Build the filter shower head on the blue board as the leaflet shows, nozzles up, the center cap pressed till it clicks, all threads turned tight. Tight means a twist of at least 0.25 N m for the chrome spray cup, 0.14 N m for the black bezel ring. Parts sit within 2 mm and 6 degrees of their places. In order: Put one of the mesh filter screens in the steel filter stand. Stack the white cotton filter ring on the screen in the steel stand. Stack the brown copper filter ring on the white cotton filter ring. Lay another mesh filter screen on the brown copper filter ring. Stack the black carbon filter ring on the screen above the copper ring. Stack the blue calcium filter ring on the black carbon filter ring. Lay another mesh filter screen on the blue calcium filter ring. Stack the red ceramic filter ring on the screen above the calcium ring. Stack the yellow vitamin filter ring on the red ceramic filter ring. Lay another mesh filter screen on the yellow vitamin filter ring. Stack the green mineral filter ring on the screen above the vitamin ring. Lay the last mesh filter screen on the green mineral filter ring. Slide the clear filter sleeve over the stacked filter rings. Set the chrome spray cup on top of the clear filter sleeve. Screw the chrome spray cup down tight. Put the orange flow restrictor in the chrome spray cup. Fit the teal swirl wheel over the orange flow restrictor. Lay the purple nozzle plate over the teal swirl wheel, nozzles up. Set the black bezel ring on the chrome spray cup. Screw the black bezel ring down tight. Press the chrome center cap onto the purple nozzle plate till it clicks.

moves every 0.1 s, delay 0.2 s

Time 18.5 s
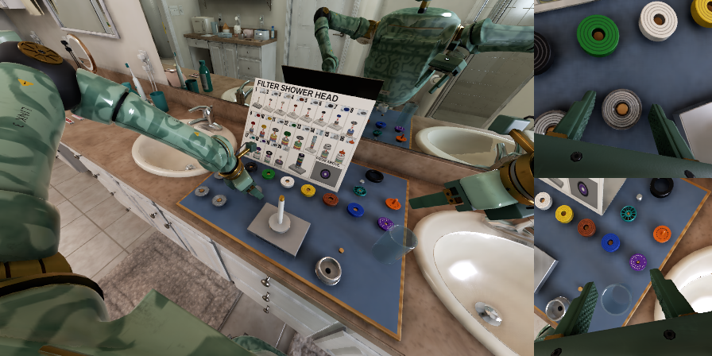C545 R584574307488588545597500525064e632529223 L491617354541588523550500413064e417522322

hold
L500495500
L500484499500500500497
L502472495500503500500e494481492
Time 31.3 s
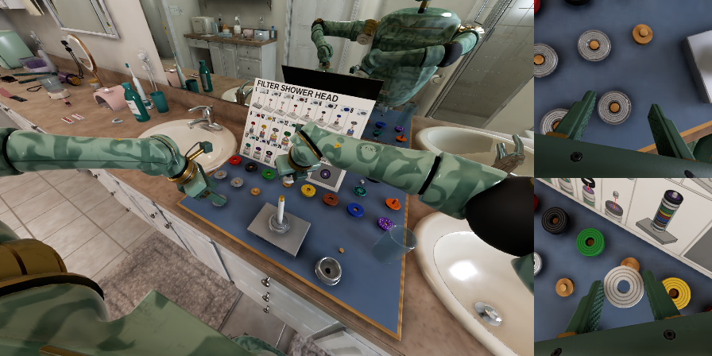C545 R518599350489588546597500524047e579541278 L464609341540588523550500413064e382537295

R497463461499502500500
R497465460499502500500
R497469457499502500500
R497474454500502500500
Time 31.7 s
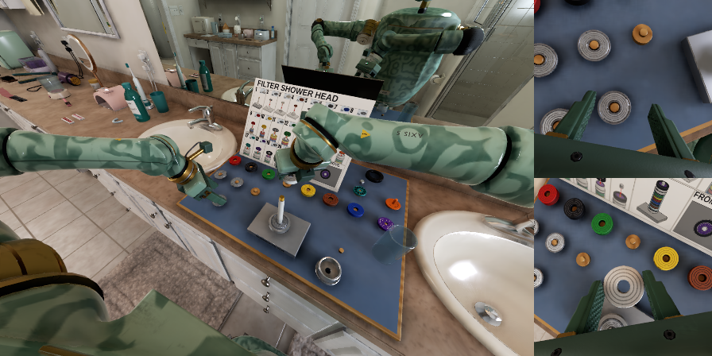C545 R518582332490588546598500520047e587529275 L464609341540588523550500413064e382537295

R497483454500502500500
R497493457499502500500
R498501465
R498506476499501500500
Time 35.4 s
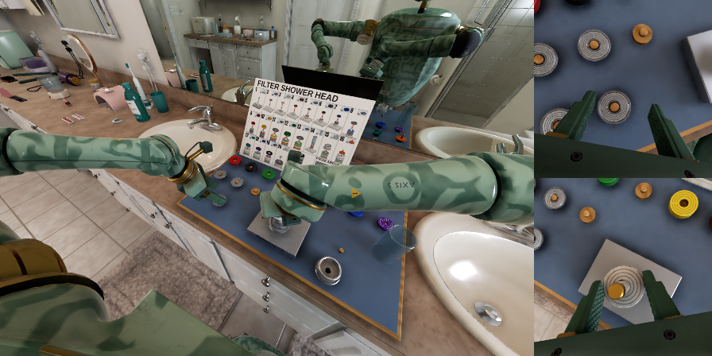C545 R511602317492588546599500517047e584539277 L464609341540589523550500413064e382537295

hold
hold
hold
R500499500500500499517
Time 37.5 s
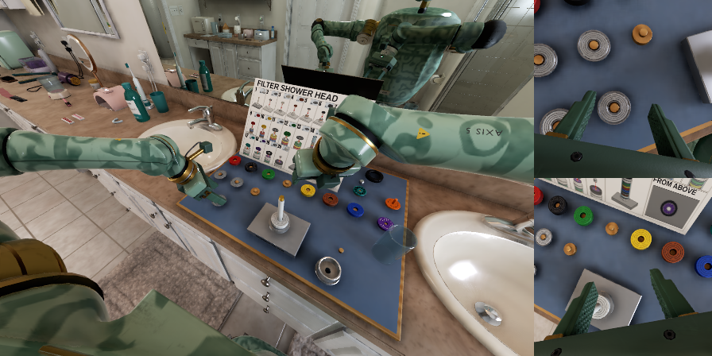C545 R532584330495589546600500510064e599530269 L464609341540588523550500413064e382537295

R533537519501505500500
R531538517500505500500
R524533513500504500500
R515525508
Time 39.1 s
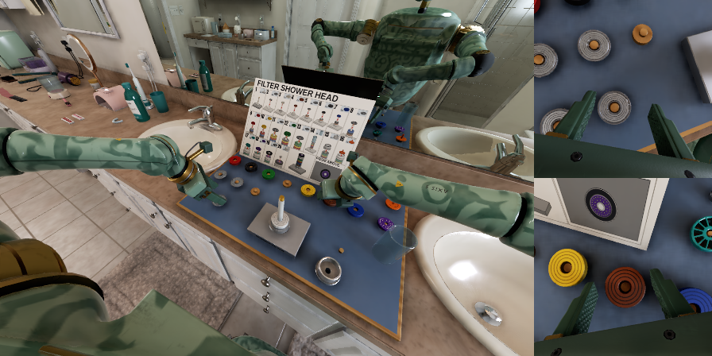C545 R553617342500589547600500499064e602550266 L464609341540589523550500413064e382537295

hold
R500499500500500500477
hold
hold
hold
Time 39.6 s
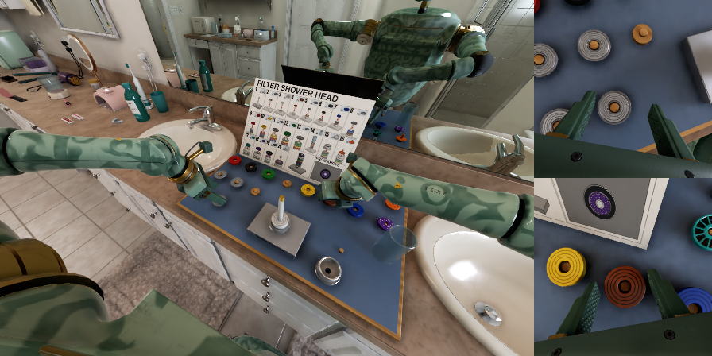C545 R553617342500588547600500499045e602550266 L464609341540588523550500413064e382537295

R499494499
R497483498e501486501
R490469494500499500500
R479460487500497500500
R471457483500496500500
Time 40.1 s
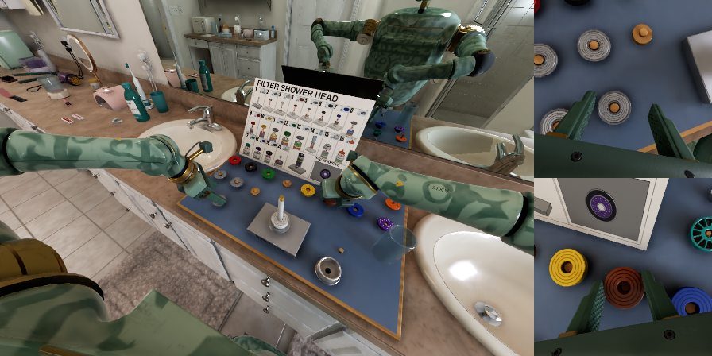C545 R552612341500588547600500500045e603545266 L464609341540589523550500413064e381537295

R467456481500495500500
R465457480500495500500
R464458479500495500500
R461461478500495500500
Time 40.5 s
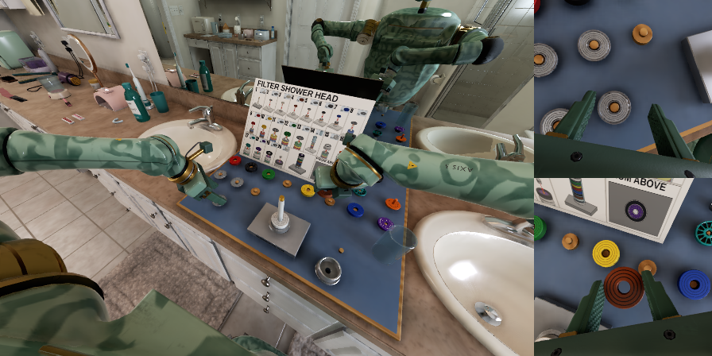C545 R540595334497588547600500506045e600534268 L464609341540589523550500413064e382537295

R459467476499495500500
R457476475499495500500
R457488475500495500500
R464499479500496500500
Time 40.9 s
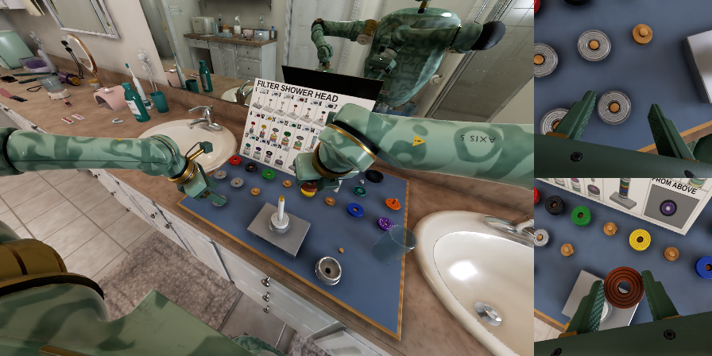C545 R524580325494588547599500513045e593524271 L464609341540589523550500413064e382537295

R476505486
R487505493
R495503497
hold
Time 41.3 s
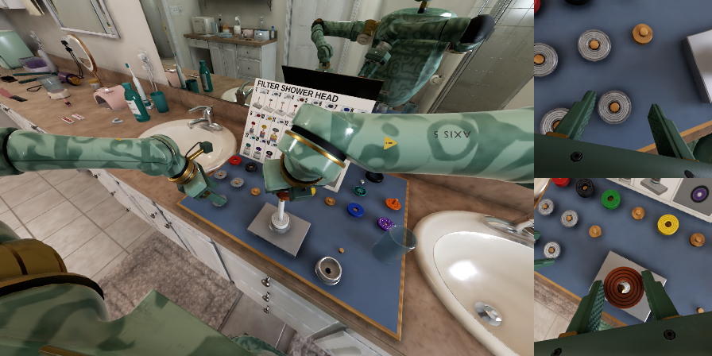C545 R511579317492588546599500517045e585524274 L464609341540589523550500413064e382537295

hold
hold
R500503500
R500507500
R500510500
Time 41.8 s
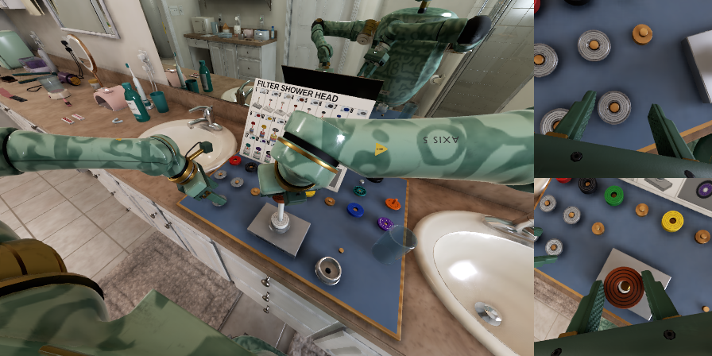C545 R511580317492588546599500517045e585524275 L464609341540588523550500413064e382537295

R500511500
R500507499
R500502499
hold
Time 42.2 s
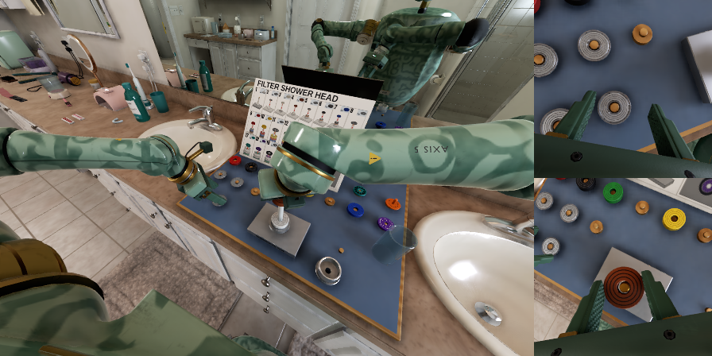C545 R511584317492588546599500517045e585526275 L464609341540588523550500413064e382537295

hold
R501512500 L499509501
R501526500 L498518502
R500538500 L498520503e505501505
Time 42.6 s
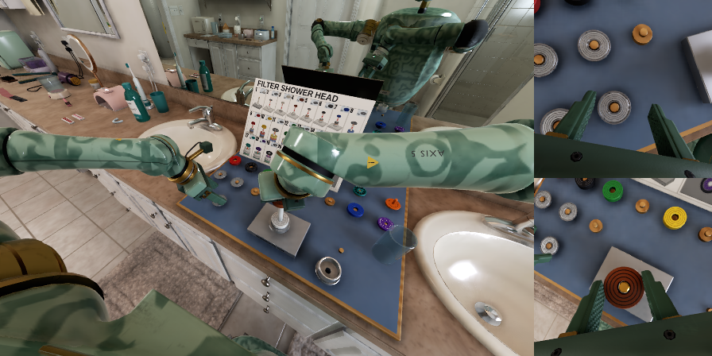C545 R511586317492588546599500517045e585527275 L464611341540588523550500413064e382537296

R500540500 L498516502500500499500e503502504
R500534500 L498510501e502501503
R500523500
R501512499
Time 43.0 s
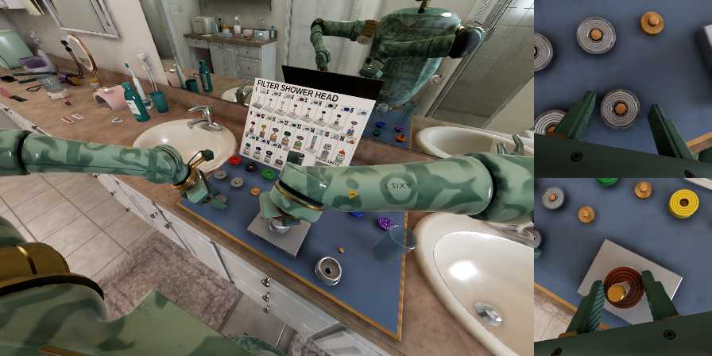C545 R511601317492588546599500517045e584537277 L463618342541588523550500413064e384536298

hold
hold
R500499500
R500499500500500500519 L500499499500500500477
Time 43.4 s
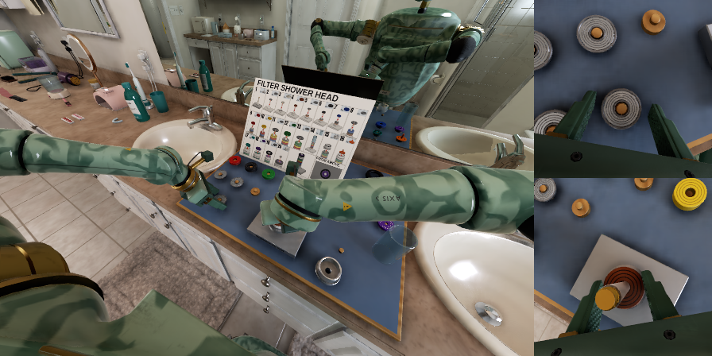C545 R511604317492588546599500517045e584539277 L463618342541588523550500413064e384536298

hold
hold
hold
R500498499 L501498500
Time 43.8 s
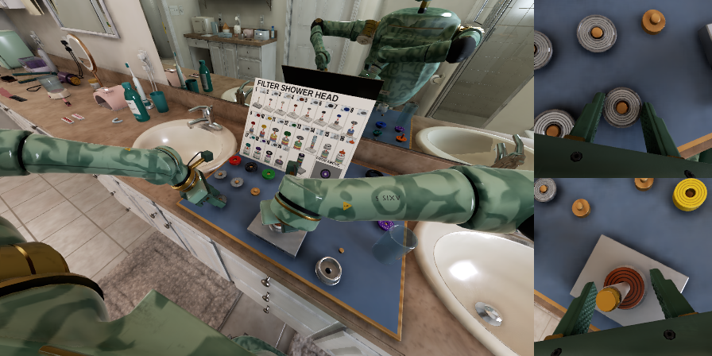C545 R511604317492588546599500517064e584539277 L462618342541588523550500413044e383536298

R500489499 L502489499
R500478499 L504478498
R500464499 L514468492500504500500
R500453500 L523464487500509501500
R504449501 L530462484500512501500
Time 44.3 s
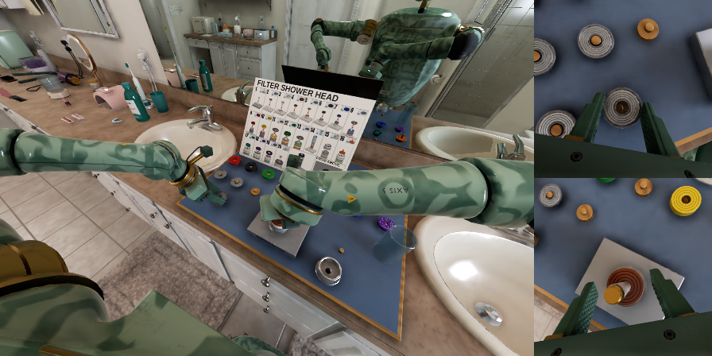C545 R511593317492588546599500517064e585534276 L467608340542588522546500411044e383536296

R510452502 L533462483500512500500e516477516
R526467505500499500500 L535463481500512500500
R542486509500498500500 L535463480500512500500
R550504511500498500500 L536465481500513500500
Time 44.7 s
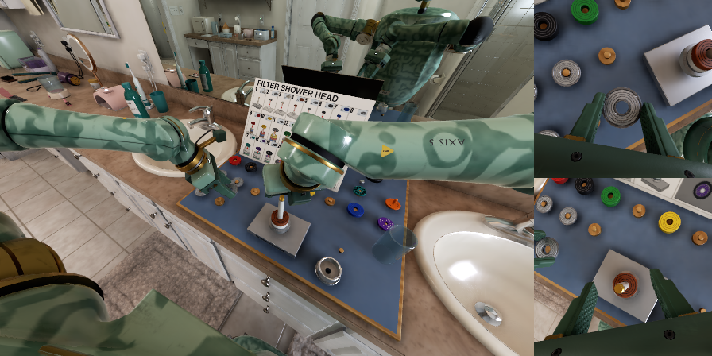C545 R516578318492588546598500517064e590523273 L479594334544588515533500405044e389526303

R550514511500498500500 L538467481499514500500
R547521511500498500500 L539472479499513499500
R546525511500498500500 L541478478500512499500
R545528510500498500500 L540489479500511499500
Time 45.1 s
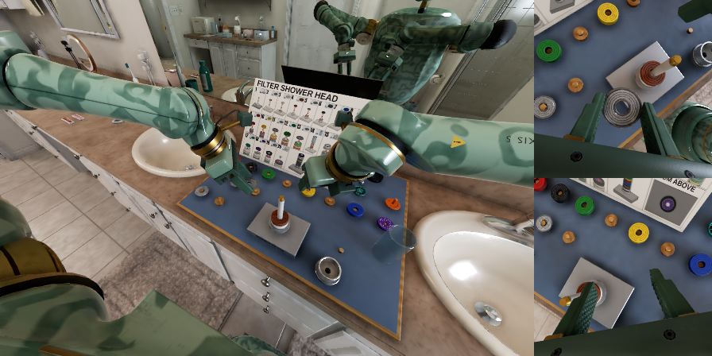C545 R538584324490588546598500521064e605528264 L497579325546588506512500401044e401512309

R544529510 L537498481500511500500
R543530510500498499500 L527504486e528498514
R542530510 L516506491499503499500e515505510
R539530508501498500500 L506504496e505506505
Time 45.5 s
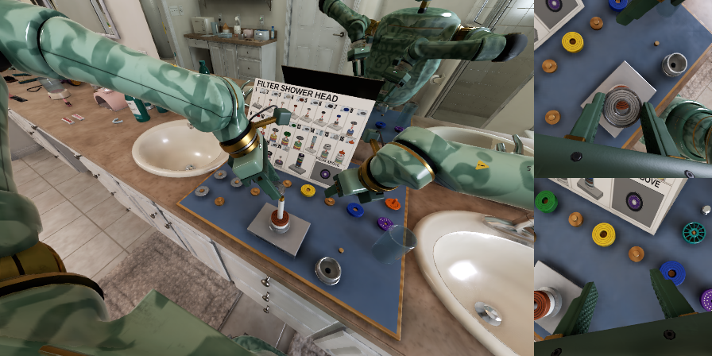C545 R554594328489589545597500523064e615537256 L510578319546589501500500400044e416505316

R534528507 L501501499e501503502
R525524504500499500500
R513517503
R505510501
